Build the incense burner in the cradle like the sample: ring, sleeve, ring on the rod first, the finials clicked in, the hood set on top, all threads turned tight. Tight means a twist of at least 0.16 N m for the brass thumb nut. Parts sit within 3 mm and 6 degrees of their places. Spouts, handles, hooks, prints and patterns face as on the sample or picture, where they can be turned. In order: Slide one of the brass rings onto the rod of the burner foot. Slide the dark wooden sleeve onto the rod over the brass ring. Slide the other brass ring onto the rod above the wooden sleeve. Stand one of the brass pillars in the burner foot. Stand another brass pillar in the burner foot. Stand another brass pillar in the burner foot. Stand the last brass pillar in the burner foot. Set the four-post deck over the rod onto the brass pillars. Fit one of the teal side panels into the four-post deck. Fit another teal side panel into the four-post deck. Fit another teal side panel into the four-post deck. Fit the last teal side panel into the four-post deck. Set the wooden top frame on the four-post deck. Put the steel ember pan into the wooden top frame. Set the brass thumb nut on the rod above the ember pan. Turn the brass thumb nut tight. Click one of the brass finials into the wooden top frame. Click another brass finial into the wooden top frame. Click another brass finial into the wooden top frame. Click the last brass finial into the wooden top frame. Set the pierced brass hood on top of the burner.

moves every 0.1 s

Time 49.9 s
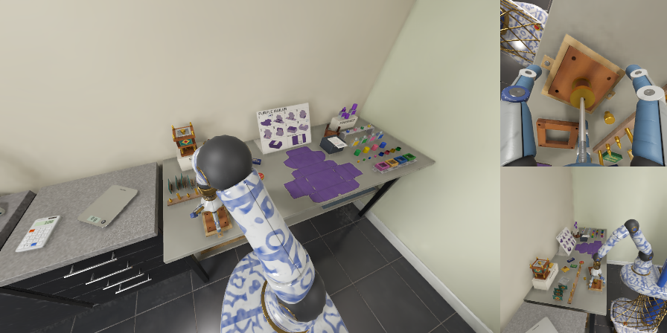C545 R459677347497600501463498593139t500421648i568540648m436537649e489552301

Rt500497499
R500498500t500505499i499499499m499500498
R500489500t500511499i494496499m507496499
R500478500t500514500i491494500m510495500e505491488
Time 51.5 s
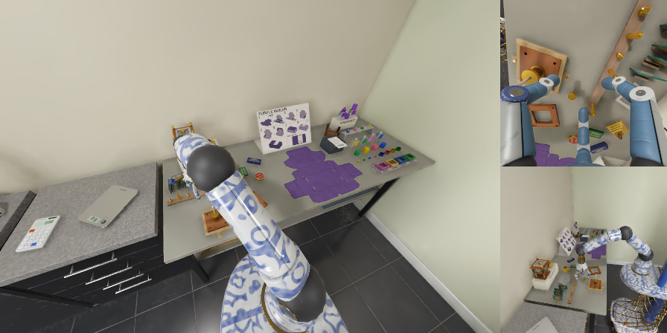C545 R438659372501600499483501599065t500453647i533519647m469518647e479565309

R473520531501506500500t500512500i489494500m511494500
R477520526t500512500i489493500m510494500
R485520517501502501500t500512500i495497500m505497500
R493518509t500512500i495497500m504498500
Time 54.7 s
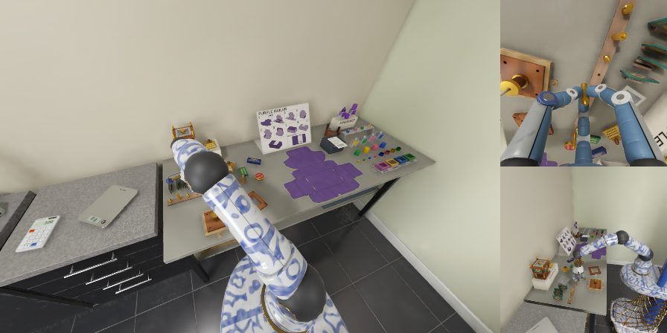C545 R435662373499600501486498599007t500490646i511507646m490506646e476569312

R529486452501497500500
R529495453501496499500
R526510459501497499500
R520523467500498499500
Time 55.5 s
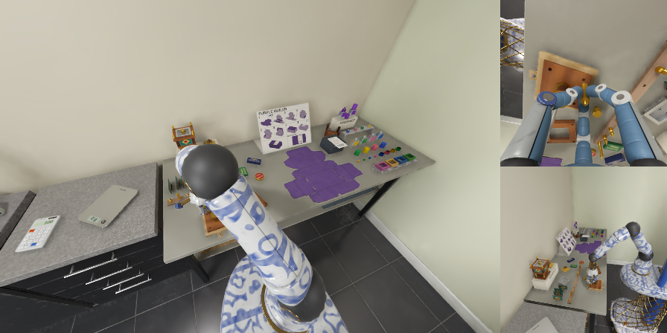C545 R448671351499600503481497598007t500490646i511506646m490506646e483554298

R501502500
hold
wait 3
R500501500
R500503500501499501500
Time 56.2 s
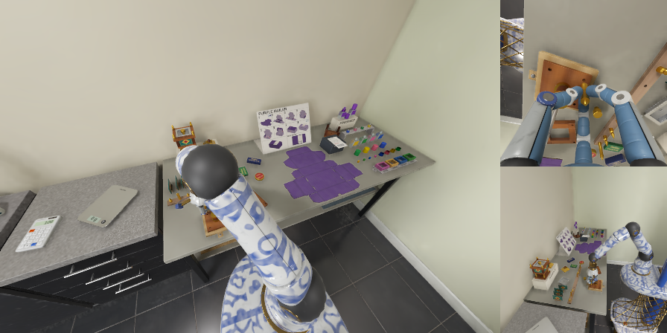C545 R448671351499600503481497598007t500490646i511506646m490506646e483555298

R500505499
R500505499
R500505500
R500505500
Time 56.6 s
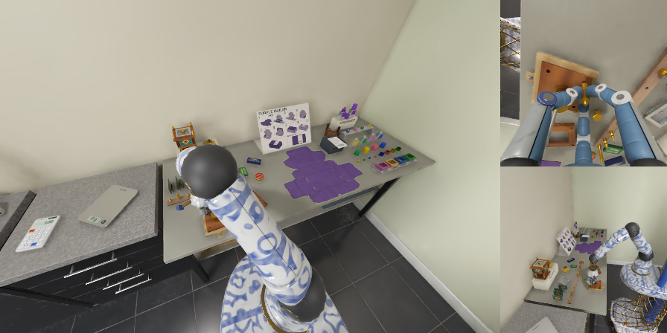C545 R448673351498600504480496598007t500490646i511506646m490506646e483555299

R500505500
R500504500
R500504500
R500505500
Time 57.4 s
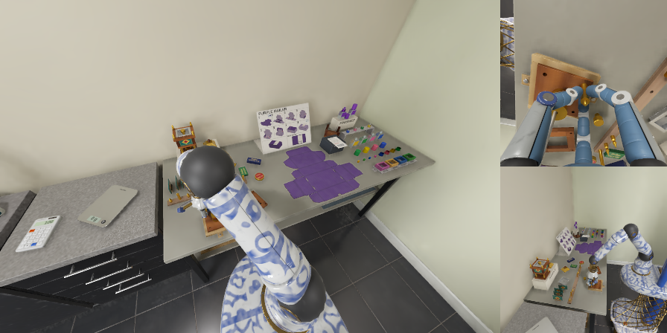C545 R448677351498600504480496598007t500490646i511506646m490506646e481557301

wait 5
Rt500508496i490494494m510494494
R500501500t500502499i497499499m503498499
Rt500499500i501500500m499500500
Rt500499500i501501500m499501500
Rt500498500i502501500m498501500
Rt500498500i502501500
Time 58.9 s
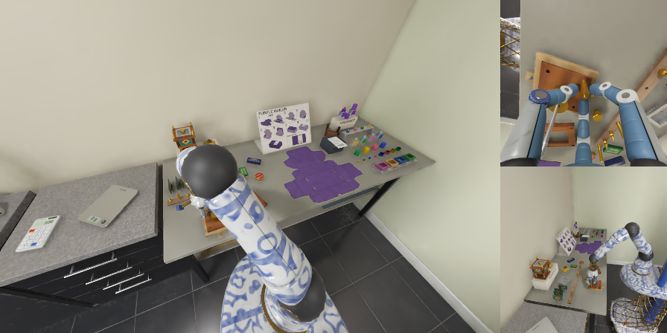C545 R448672351498600504480496598021t500482646i517510646m484509647e483555299

R501473505500499500500
R501480514500497500500
R503487525500495499500
R505491540499489499500
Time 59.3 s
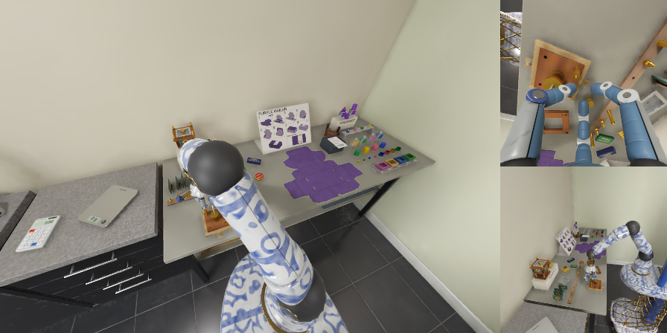C545 R449664358499600504475496597026t500479646i518510646m482511647e486553299

R508492551499483499500
R511494557499476499500
R514495558499472499500
R516497553499475500500
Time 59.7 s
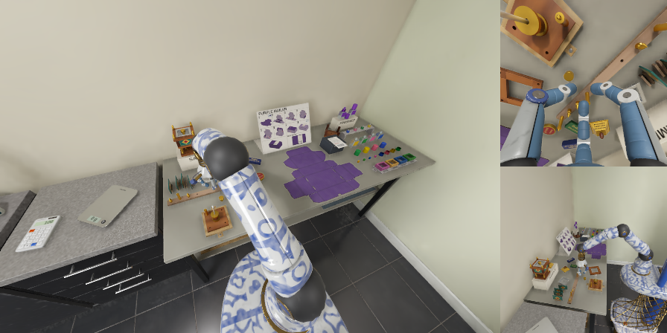C545 R453662382500600501443499582026t500479646i518510646m482511647e488562314

R517500546499480500500
R513509534500486500500
R508518523500491500500
R504521512
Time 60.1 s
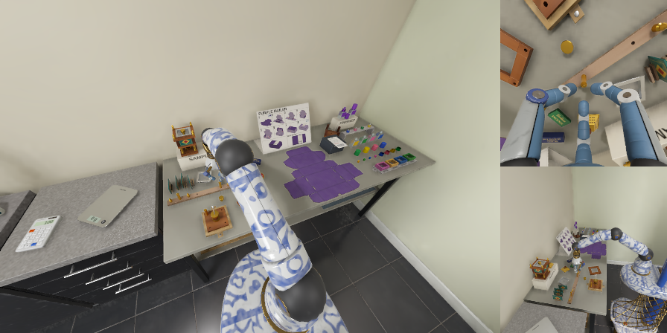C545 R458666395500600499429501570026t500479646i518510646m482511647e490571326

R502518505501498500500
R500511500
R500505499
hold
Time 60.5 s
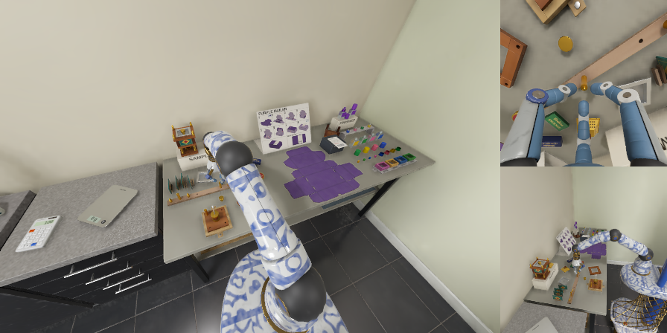C545 R458671395500600500428500570026t500479646i518510646m482511647e490574328

R500501500
hold
hold
hold
R500508500
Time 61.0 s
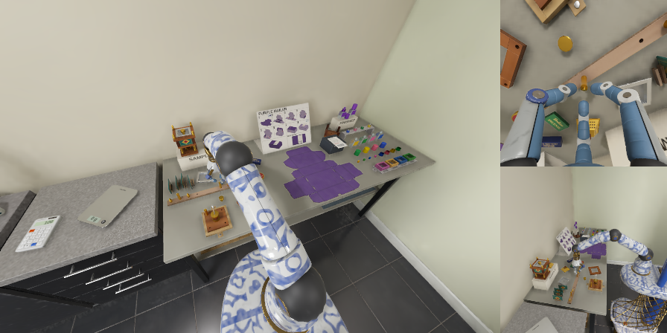C545 R458671395500600500428500570026t500479646i518510646m482511647e490574328

R499517500499500500500t500503500i498499500m502499500
R499521500t500505500i496498500m504497500
R500519500
R501511500t500505500i496498500m504497500
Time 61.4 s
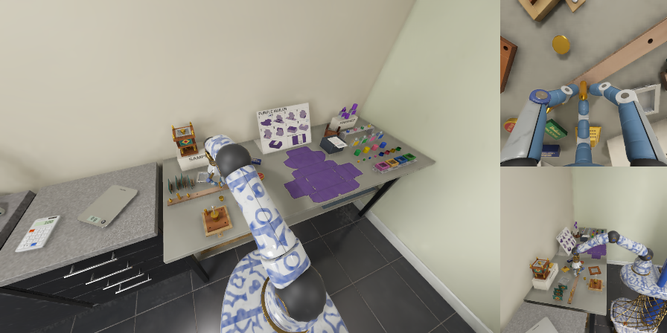C545 R458678395500600499428501570019t500483646i515509646m484509647e489578330

Rt500505500i496498500m505498500
R500500500t500505500i496498500m505498500
Rt500505500i496498500m505498500
Rt500501500i498499500m502498500
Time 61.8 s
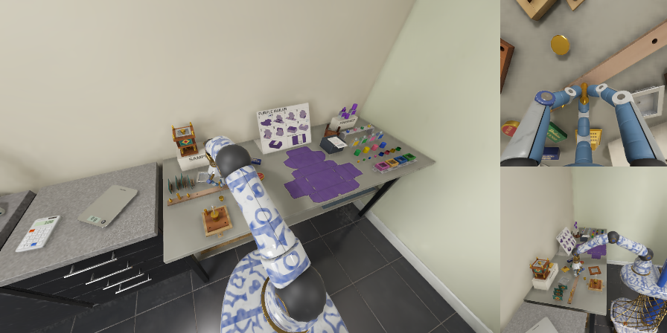C545 R458680395500600500428500570011t500488647i512507647m488507647e489579330

Rt500504497i494496496m506496496
R500499500t500509495i488493493m512493492
R500490500t500513493i484491490m517491489
R501479498m515491490
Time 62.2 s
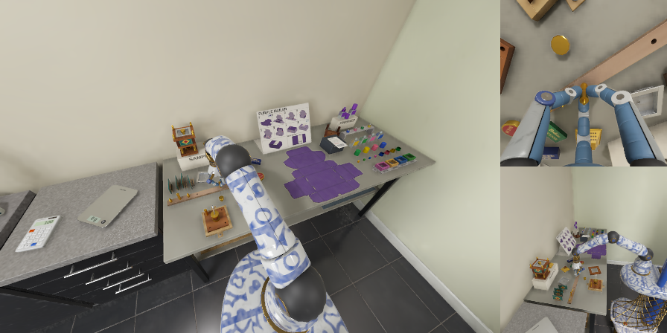C545 R458678395500600500428500570008t500489646i511506646m490506646e489578329

R504468491500498500500
R507464482500496500500
R511469470500494500500
R515480460500492500500
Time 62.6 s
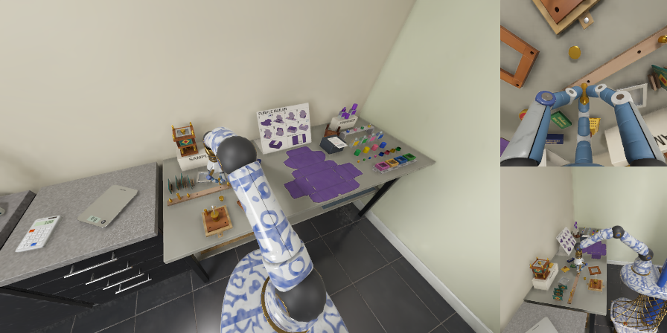C545 R461665388500600500425500566007t500489646i511506646m490506646e493566322

R518489452499491500500e512464468
R520493447499489500500
R519494444499487499500
R518493443499485499500
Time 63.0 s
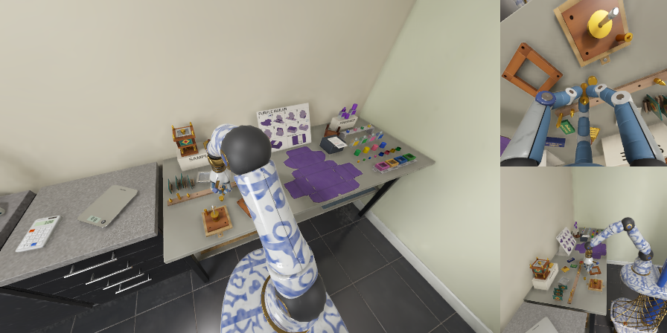C545 R468661367499600500416499554007t500489646i511506646m490506646e499551308

R514492443499486499500
R510493446499487500500
R502499457498490500500
R497507470498493499500
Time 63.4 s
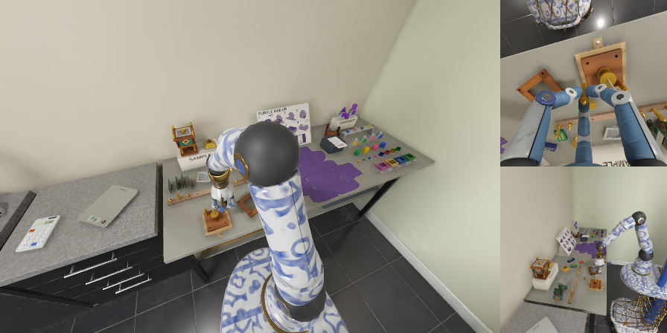C545 R472659346499600500407499537007t500489646i511506646m490506646e506542295

R495518484499496499500
R497525493499497500500
R499524498
R500519499
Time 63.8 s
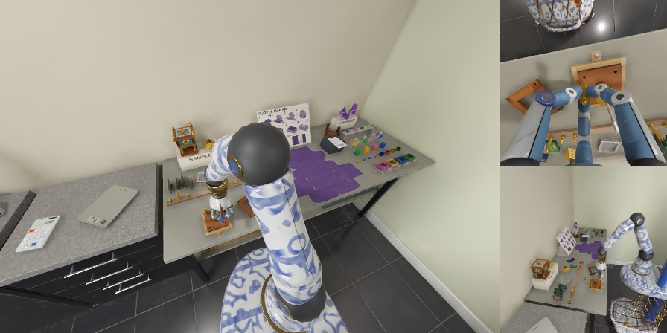C545 R471668341500600499406500533007t500489646i511506646m490506646e503544298

R500511500
R500505500
R500502500
hold
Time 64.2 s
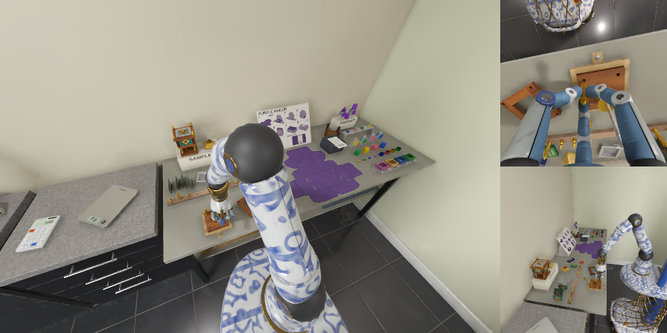C545 R471671341500600499406500533007t500489646i511506646m490506646e502545300

Rm513490491
hold
hold
R500501500
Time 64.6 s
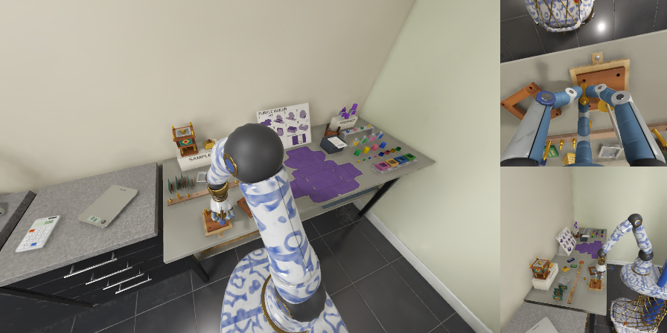C545 R471671341500600499406500533007t500489646i511506646m490506646e502545300

R500503500500500499500
R500505500
R500505500
R500505500
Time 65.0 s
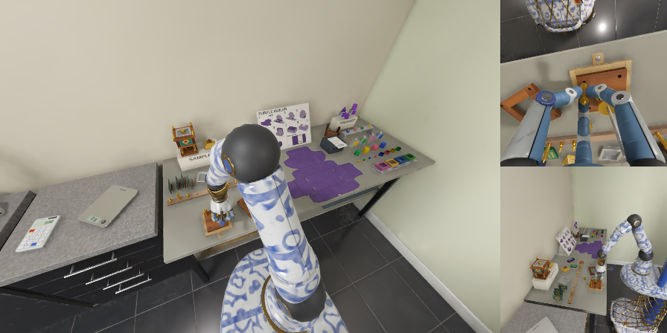C545 R471673341501600499406501533007t500489646i511506646m490506646e500546301

R500505500
R500505500
R501505500
R501505500
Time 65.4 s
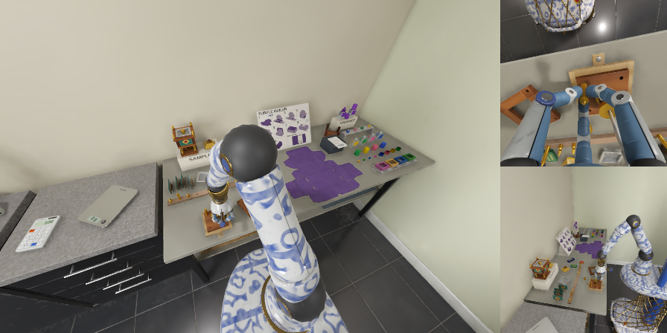C545 R471675341501600499406501533007t500489646i511506646m490506646e499547302

R500505500
R500505500
R500503500
hold
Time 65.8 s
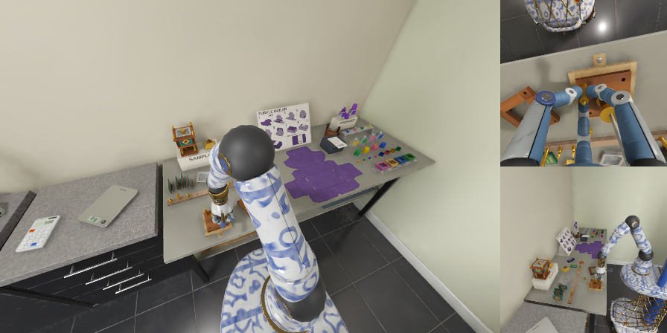C545 R471677341500600499406501533007t500489646i511506646m490506646e499548303

R500500500
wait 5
Rt500506497i492496496m507495496
R500501500t500499500i499500500m501500500
Ri501500500m499500500
Rt500498500i501501500m499501500
Rt500498500i502501500m498501500
Rt500497500i502501500m498501500
R500499500t500495500i504503500m496502500
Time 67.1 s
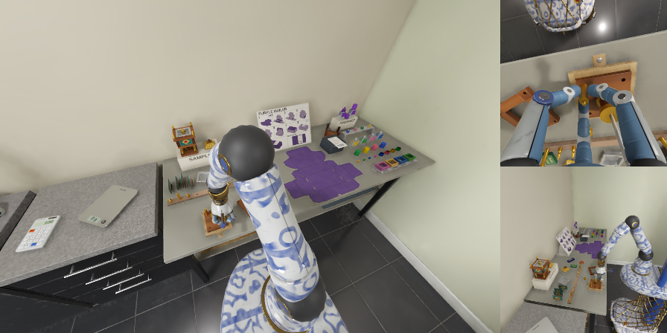C545 R471677341501600499406501533013t500486646i513507646m487507646e499548303

R500489500i503502500
R500477500
R500462501t500497500i503502500m497502500
R498452502
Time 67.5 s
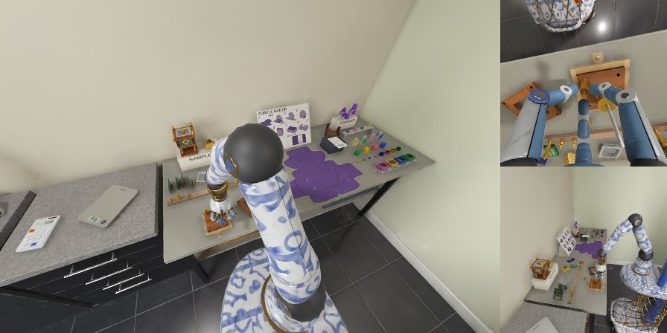C545 R471668341500600499406501533021t500481646i516509646m484509646e503544298

R490446507t500498500
R481448513500501500500
R467464522500502500500
R456483530500503500500
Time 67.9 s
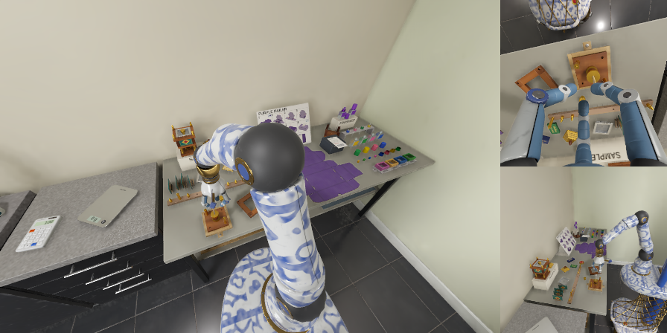C545 R463648347500600499406500534025t500479646i518511646m482510646e506541293

R449500534501502501500
R448510534501502501500
R448515533501502501500m499500500
R447518532501502501500
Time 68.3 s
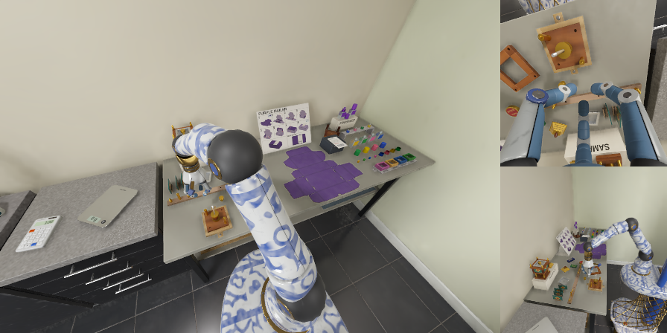C545 R443650360500600500407500537025t500479646i518511646m482510646e492553305

R446519530502502502500
R446521527502502502500
R447523524
R450525520501501501500
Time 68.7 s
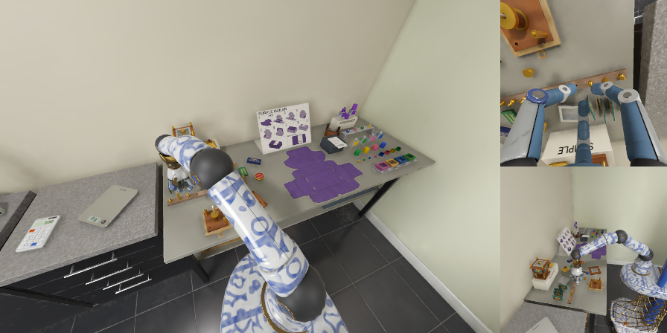C545 R421659371499600501408499540026t500479646i518511646m482510646e477573316

R458524513501501502500
R470523507
R483520504
R493518502
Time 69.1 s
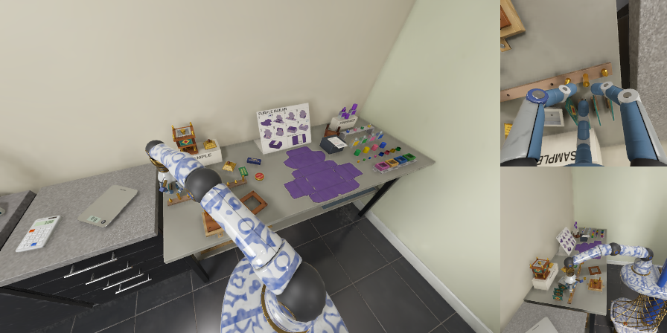C545 R408668375498600501409498540026t500479646i518511646m482510646e468592320

R498512501
R499505500
R500502500
hold
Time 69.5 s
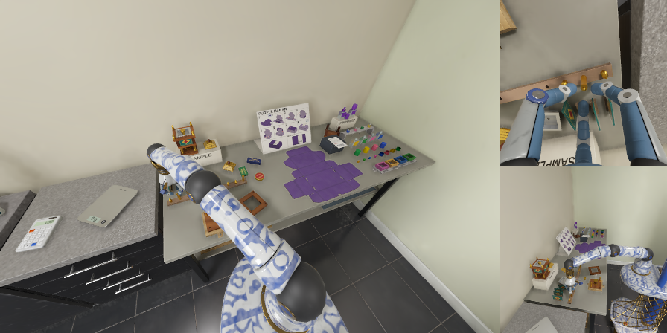C545 R407671375498600501409497540026t500479646i518511646m482510646e468594321

hold
hold
hold
R499508500
R498517500501500500500t500502500i499499500m502499500
